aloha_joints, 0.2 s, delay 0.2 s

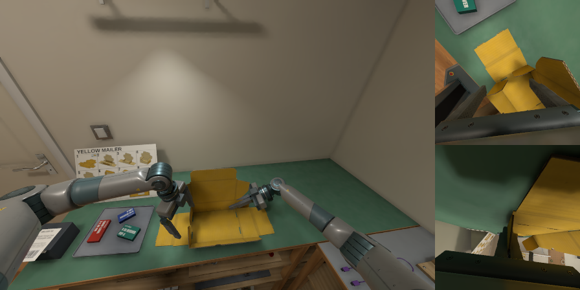R joints 41 33 -49 75 -70 68 -81, 621 -86 25, -7 88 -46, -100 -8 0, 3. L joints 70 41 -80 123 -106 85 -27, 503 125 112, 7 -18 -98, 95 -29 12, 121. Torso joints 797. Base. Camera 142 -2 686, 86 -2 -52, -2 -100 0
[1.230, 0.715, -1.397, 2.152, -1.851, 1.480, -0.476, 0.94, 0.710, 0.569, -0.847, 1.310, -1.213, 1.188, -1.413, 0.02, 0.797, 0.000, 0.000, 0.000]

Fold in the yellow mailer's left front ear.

[1.201, 0.656, -1.385, 2.018, -1.768, 1.493, -0.155, 0.98, 0.700, 0.561, -0.849, 1.293, -1.217, 1.185, -1.431, 0.00, 0.795, 0.000, 0.000, 0.000]
